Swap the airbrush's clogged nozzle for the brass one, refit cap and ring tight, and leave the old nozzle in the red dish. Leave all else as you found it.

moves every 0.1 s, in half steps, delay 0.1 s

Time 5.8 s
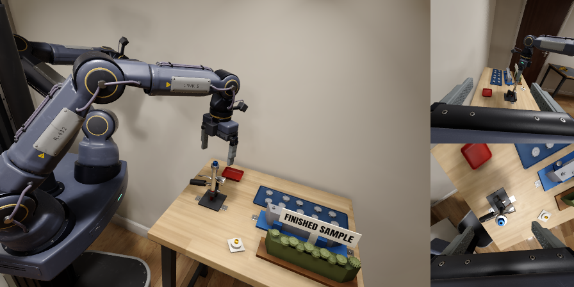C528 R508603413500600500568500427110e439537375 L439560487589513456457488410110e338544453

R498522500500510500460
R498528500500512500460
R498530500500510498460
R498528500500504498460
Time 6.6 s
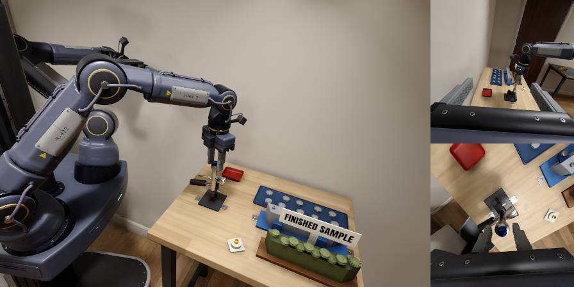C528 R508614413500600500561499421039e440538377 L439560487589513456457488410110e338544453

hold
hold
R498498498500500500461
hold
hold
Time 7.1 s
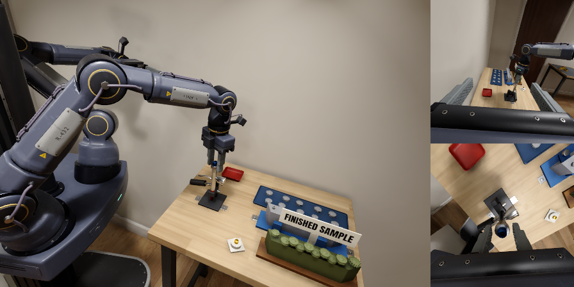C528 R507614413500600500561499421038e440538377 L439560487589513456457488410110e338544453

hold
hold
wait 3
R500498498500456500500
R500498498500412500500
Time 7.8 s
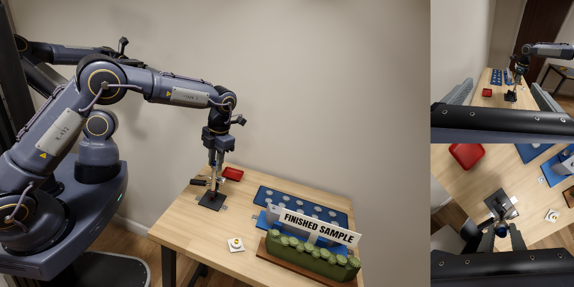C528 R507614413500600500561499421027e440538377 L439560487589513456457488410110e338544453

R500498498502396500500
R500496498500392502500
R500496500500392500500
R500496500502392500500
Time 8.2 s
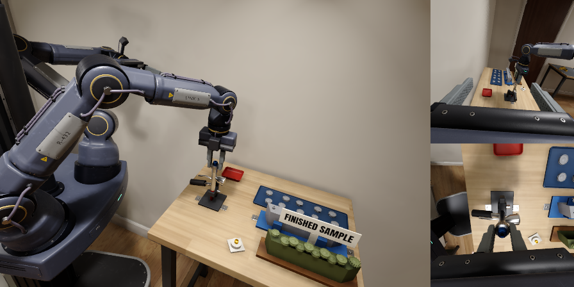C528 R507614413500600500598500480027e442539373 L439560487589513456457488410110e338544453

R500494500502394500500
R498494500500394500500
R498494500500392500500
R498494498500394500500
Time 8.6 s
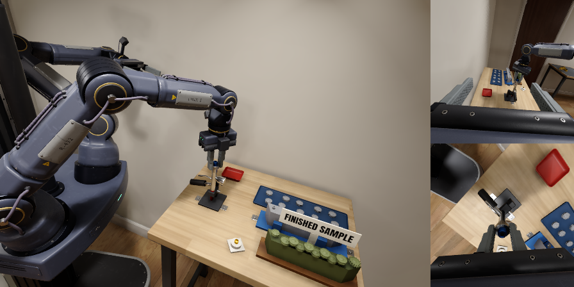C528 R508614413500600500582500557027e445539368 L439560487589513456457488410110e338544453

R498494498500394500500
R498494498500394502500
R498494498500394500500
R498494498500394500500
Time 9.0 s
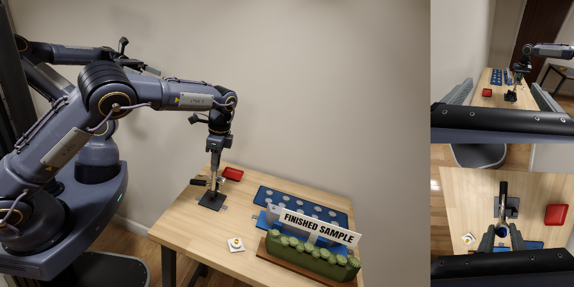C528 R508614413500600500516500599027e448541364 L439560487589513456457488410110e338544453

R498494498500392500500
R498494498500394500500e517514479
R498494498500392500500
R498494498500396500500
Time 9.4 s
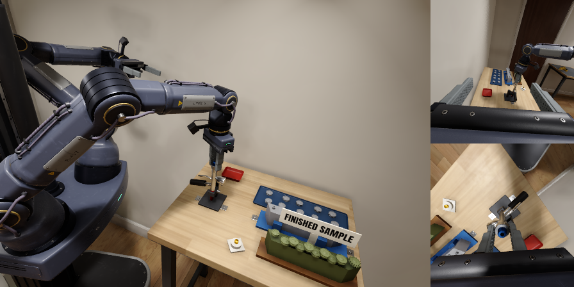C528 R508614413500600500440500580027e451543360 L439560487589513456457488410110e338544453

R498494498500392500500
R498494498500394500500
R498494498500394500500
R500494498500392500500
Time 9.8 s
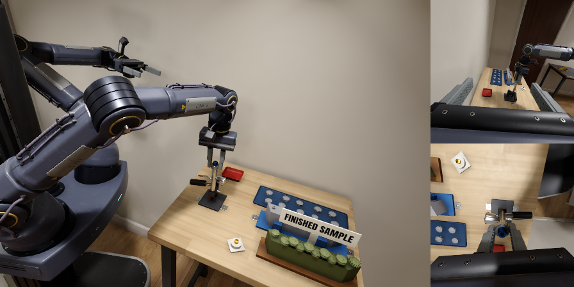C528 R508614413500600500401500513027e454546357 L439560487589513456457488410110e338544453

R500494498500392500500
R500494498500394500500
R500494498500394500500
R500494498500394500500
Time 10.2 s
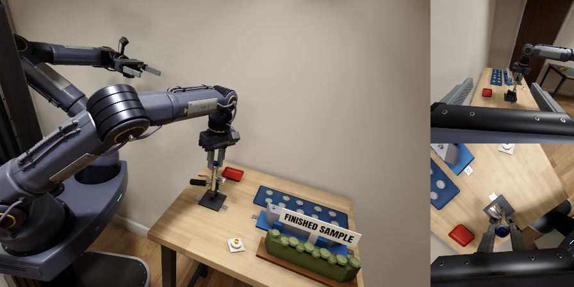C528 R507614413500600500422500438027e456548354 L439560487589513456457488410110e338544453

R500494498500394500500e515518487
R500494498500392500500
R500494498500392500500
R500494498500392500500
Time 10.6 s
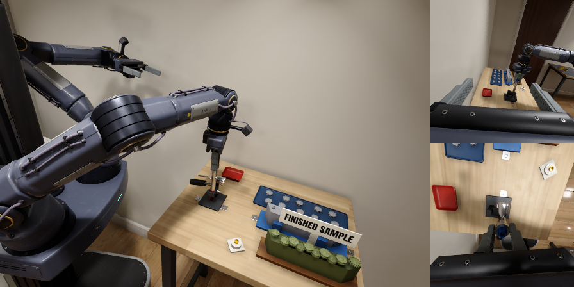C528 R507614413500600500490500401027e459552352 L439560487589513456457488410110e338544453

R500494498500394500500
R500494498500402500500
R500494498502438500500
R500494498502476500500
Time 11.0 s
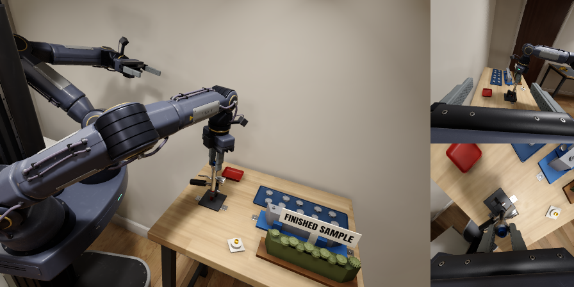C528 R507614413500600500563500422027e461555350 L439560487589513456457488410110e338544453

hold
hold
R498498498500500500500
hold
hold
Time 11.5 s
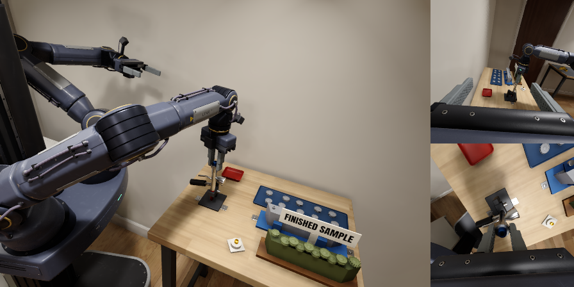C528 R507614413500600500571500430027e461555350 L439560487589513456457488410110e338544453

hold
R498498498500500500500
hold
hold
hold
R498498498500500500510
R498498498500500500509
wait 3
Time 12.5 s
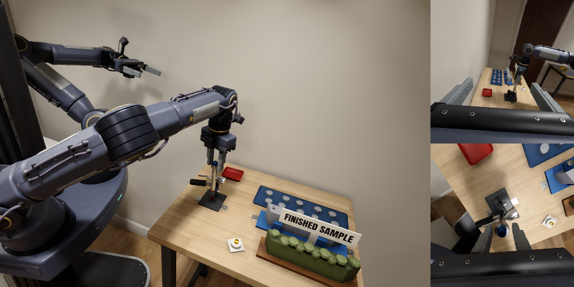C528 R507614413500600500571500430036e461555350 L439560487589513456457488410110e338544453

R498498500500530500500
R500496500500574500500
R500494500500600500500
R498498500500604500500
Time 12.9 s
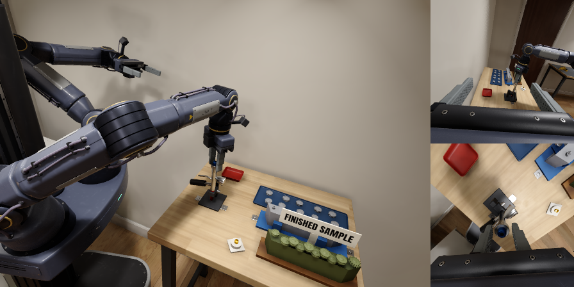C528 R508614413500600500542500409036e461554351 L439560487589513456457488410110e338544453

R498500498500606498500
R498498498500608498500
R498498498500606500500e492488506
R498500498500608500500
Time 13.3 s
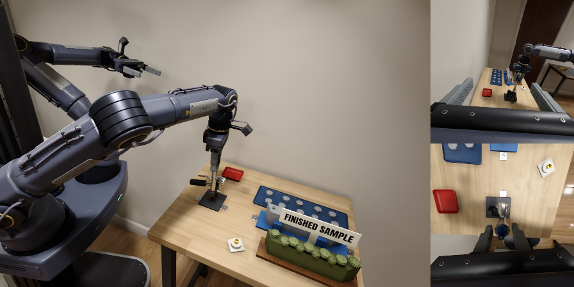C528 R508614413500600500465500406036e458550353 L439560487589513456457488410110e338544453

R498500498500606500500
R498498498500606500500
R498498498500608500500
R498498500500606500500
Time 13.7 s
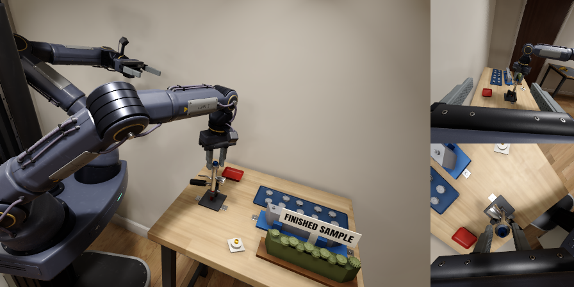C528 R508614413500600500408500461036e456547355 L439560487589513456457488410110e338544453

R498498500500604500500
R500498498500606500500
R498500498500608500500
R498500498500604500500
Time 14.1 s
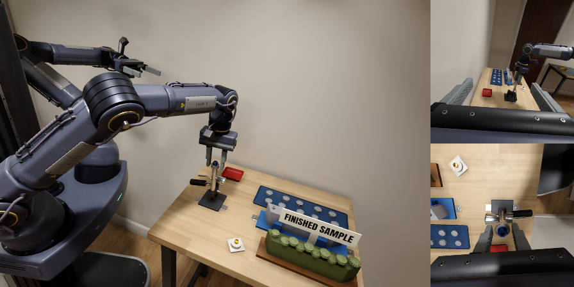C528 R508614413500600500408500539036e453544359 L439560487589513456457488410110e338544453

R498498498500606500500e489492511
R498498498500608500500
R498500498500606500500
R498500498500606500500
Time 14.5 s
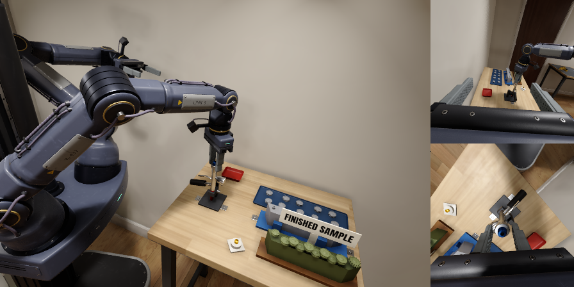C528 R508614413500600500464500593036e450542362 L439560487589513456457488410110e338544453

R498498498500606500500
R498498498500606500500
R500498498500606500500
R500500498500606500500
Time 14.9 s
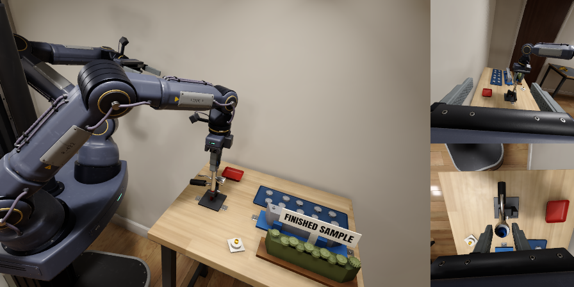C528 R508614413500600500542500591036e447540366 L439560487589513456457488410110e338544453

R498500500500606500500
R496500500500606500500
R498498498500608500500
R500498498500606500500
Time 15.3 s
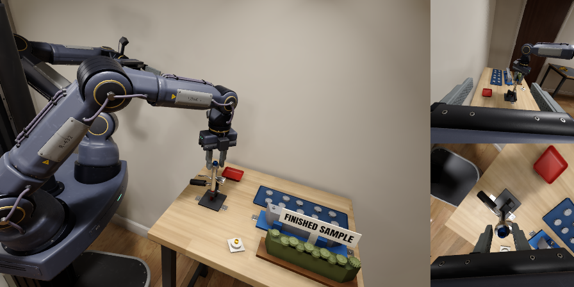C528 R507614413500600500594500534036e444539370 L439560487589513456457488410110e338544453

R500500498500606498500e489498515
R498500498500606498500
R498498498500606500500
R498500498500606502500
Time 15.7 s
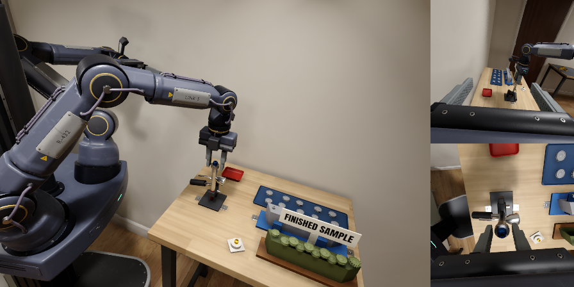C528 R508614413500600500590500456036e442538374 L439560487589513456457488410110e338544453

R498500498500580500500
R498498498500536500500
R498498498500508500500
R500500496500500500464
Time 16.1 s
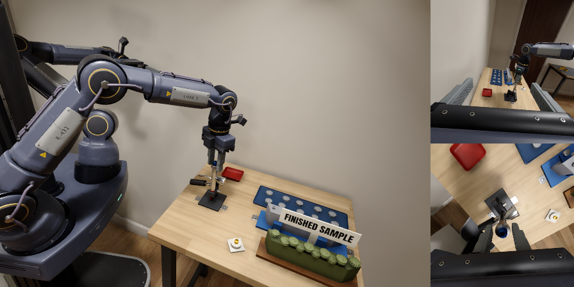C528 R507614414500600500561500421036e440538378 L439560487589513456457488410110e338544453

hold
R498498498
hold
hold
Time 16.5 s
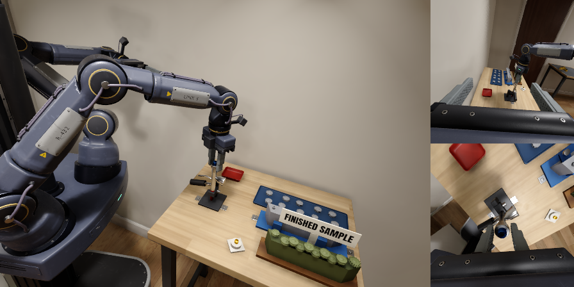C528 R508614413500600500561500421027e440539378 L439560487589513456457488410110e338544453

hold
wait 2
R498498498500456500500
R498498498500412500500
R498496498500396500500
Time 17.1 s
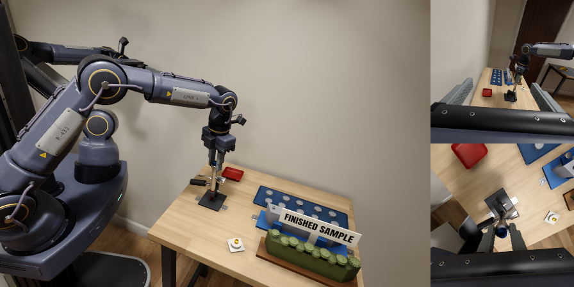C528 R508614413500600500571500429027e440538377 L439560487589513456457488410110e338544453

R498496498500394500500
R500496498500394500500
R500494498502396500500
R500494498502392498500
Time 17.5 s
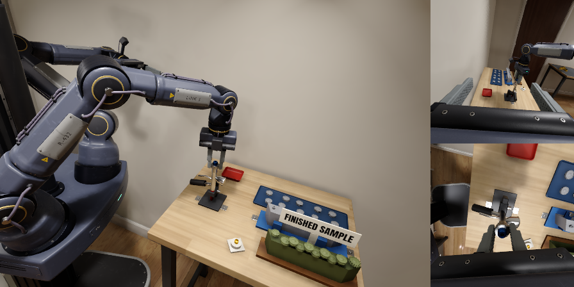C528 R507614413500600500600500500027e443539373 L439560487589513456457488410110e338544453

R500494498500392498500
R500494498500392500500
R500494498500394500500
R500494498502394498500
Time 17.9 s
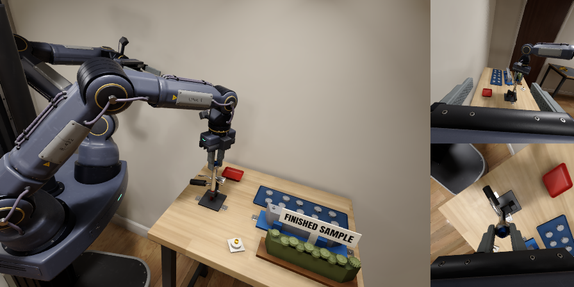C528 R507614413500600500569500573027e446540368 L439560487589513456457488410110e338544453

R500494498502394500500
R500494498500396500500
R500494498500392498500e515508477
R500494498500394498500
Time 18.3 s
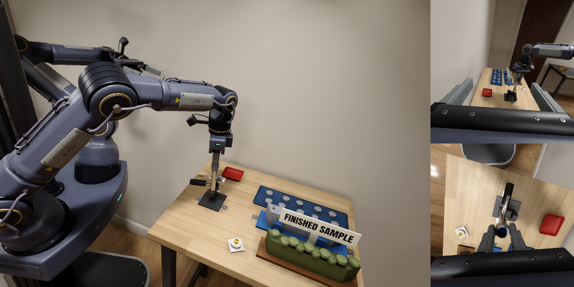C528 R507614413500600500496500600027e448541364 L439560487589513456457488410110e338544453

R500494498500394500500
R500494498500396500500
R500494500502392500500
R500494500502392500500
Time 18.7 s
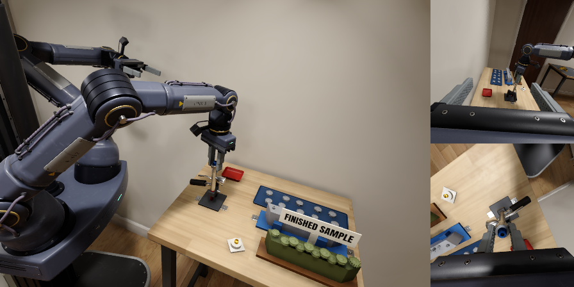C528 R507614413500600500426500567027e452543360 L439560487589513456457488410110e338544453

R500494500502394500500
R500494500502394500500
R500494500502394500500
R500494500502394500500
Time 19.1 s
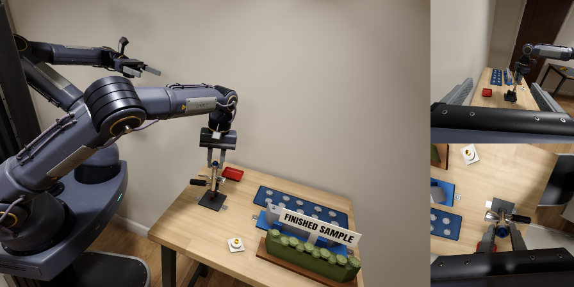C528 R508614413500600500400500493027e454546357 L439560487589513456457488410110e338544453

R500494500500392500500
R498494500500394500500e513516487
R498494500502394500500
R498494500502394500500
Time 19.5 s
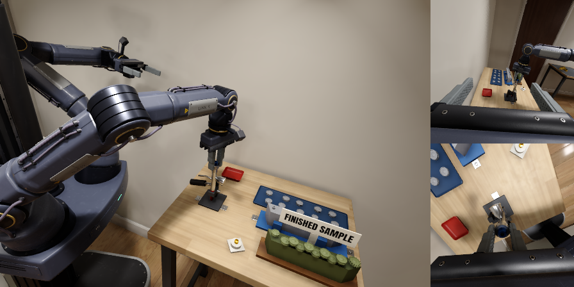C528 R508614413500600500436500423027e457549354 L439560487589513456457488410110e338544453

R498494500500392500500
R498494498500394500500
R498494498502394500500
R498494498500394500500
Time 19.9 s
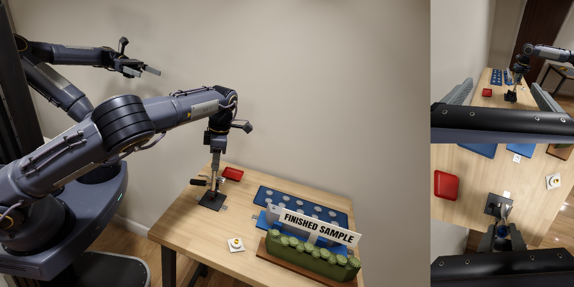C528 R508614413500600500511500401027e459552352 L439560487589513456457488410110e338544453

R498494498500400500500e512518491
R498494498502440500500
R498494498500480500500
R498494498500496500500
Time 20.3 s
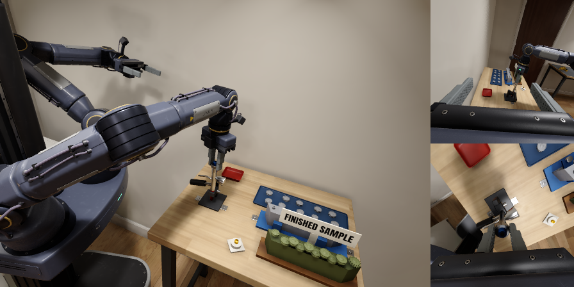C528 R508614413500600500569500428027e462555350 L439560487589513456457488410110e338544453

hold
hold
R498498498
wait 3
R498498498500500500510
R498498498500500500509
hold
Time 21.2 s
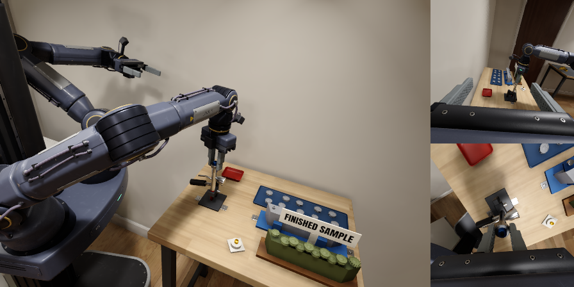C528 R508614413500600500571500429027e462555350 L439560487589513456457488410110e338544453

hold
R498498498500502500500
R498498498500536500500
R498496500500580500500
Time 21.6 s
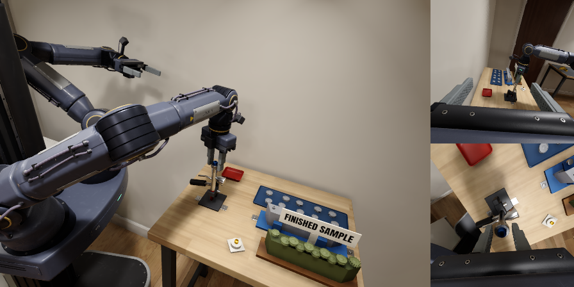C528 R508614413500600500568500427036e462555350 L439560487589513456457488410110e338544453

R498494500500602498500
R498496500500606498500
R498500498502606500500
R498498498502606500500
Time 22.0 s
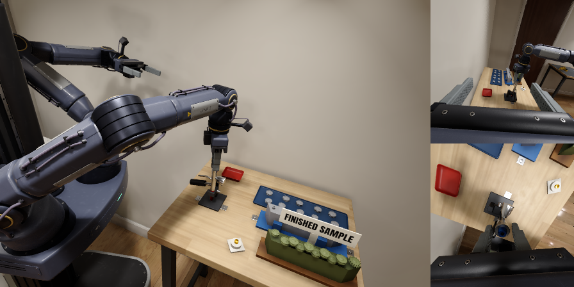C528 R508613413500600500499500400036e459552352 L439560487589513456457488410110e338544453

R498498498500606500500e492490508
R498500498500606500500
R498500498500606500500
R498498498500606500500
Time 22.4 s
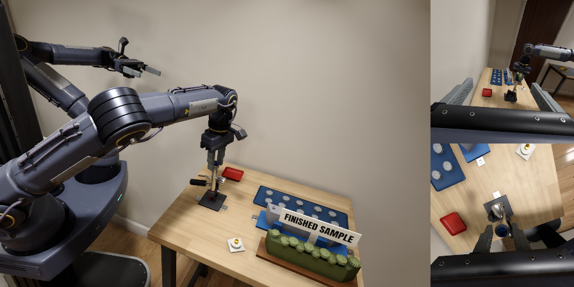C528 R508614413500600500428500431036e457549353 L439560487589513456457488410110e338544453

R498498500500606500500
R498498500500604500500
R500498498500608500500
R500498498500608500500
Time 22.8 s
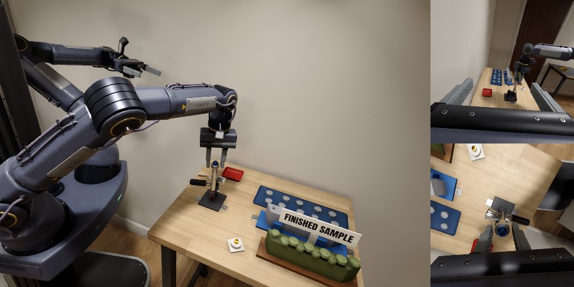C528 R508614413500600500400500503036e454546357 L439560487589513456457488410110e338544453

R498500498500606500500
R498500498500606500500
R498500498502604500500e492492510
R498498498502608500500
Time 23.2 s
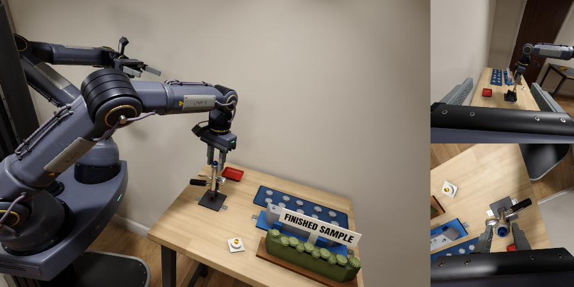C528 R508614413500600500433500575036e451543360 L439560487589513456457488410110e338544453

R498498498500606500500
R498498500500606500500
R498500498500604500500
R498500498500606500500
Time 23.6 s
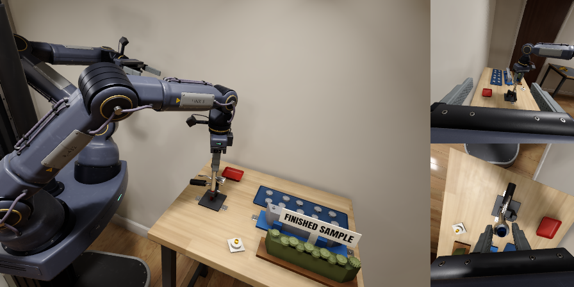C528 R508614413500600500506500600036e449541364 L439560487589513456457488410110e338544453

R498498498500608500500
R498498498500604500500
R498498498500604500500
R498500498500604500500
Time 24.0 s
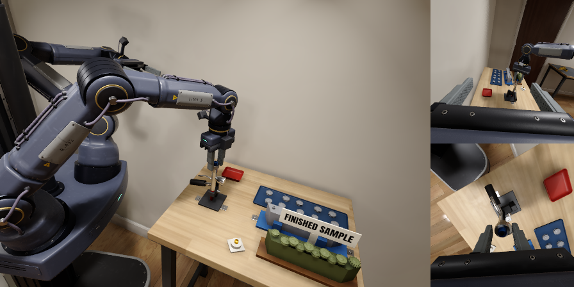C528 R508614413500600500576500564036e446539368 L439560487589513456457488410110e338544453

R500500498500606500500
R500500498500608500500e491496516
R498498500500606498500
R498500498500608498500
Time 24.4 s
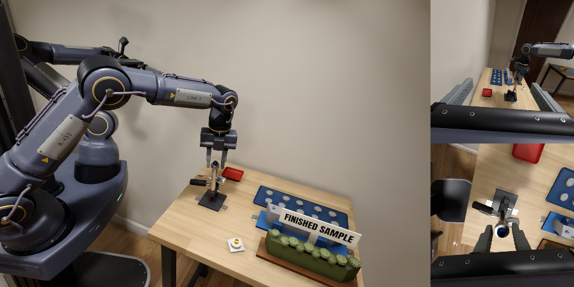C528 R508614413500600500599500490036e443539372 L439560487589513456457488410110e338544453

R498500498500606500500
R498500498500602500500
R498498498500570500500
R498498498500530500500
